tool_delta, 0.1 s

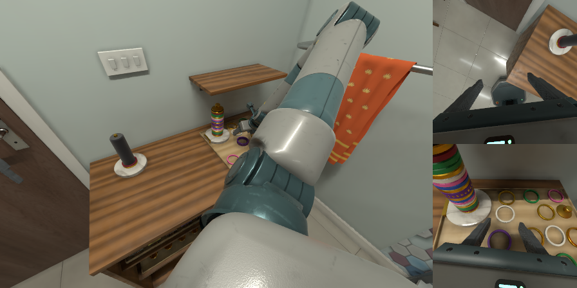R 148 551 734, -21 77 60, 95 1 33, 80. L -493 298 157, 0 100 0, 40 0 92, 128. Base. Head -66 41. Camera 604, 0 66 75, 100 0 0

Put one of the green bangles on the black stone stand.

R536546528491501510500 L500500500 B500500500
